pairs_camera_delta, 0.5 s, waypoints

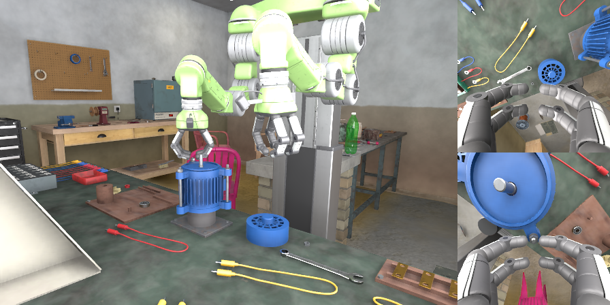R -108 18 898, -1 96 27, -100 1 -6, 15, tips 19 -16 131, 18 15 131, -18 15 131, -18 -15 130. L 105 8 650, 7 97 22, -41 -18 89, 15, tips 18 15 131, 18 -15 130, -18 -16 131, -18 16 131. Base. Camera 356, 1 -98 -18

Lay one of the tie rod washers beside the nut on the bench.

R: position x=+0 y=+0 z=+0 rotation rx=+0.0 ry=-0.2 rz=-0.1 grip=-10 thumb thumb_x=-1 thumb_y=+5 thumb_z=+0 index index_x=+0 index_y=-5 index_z=+0 middle middle_x=+0 middle_y=-5 middle_z=+0 ring ring_x=+0 ring_y=+5 ring_z=+0 | L: position x=+0 y=+0 z=+0 grip=+1 thumb thumb_x=+0 thumb_y=+0 thumb_z=+0 index index_x=+0 index_y=+0 index_z=+0 middle middle_x=+0 middle_y=+1 middle_z=+0 ring ring_x=+0 ring_y=-1 ring_z=+0 | base forward=+0 left=+0 turn_left=+0.0
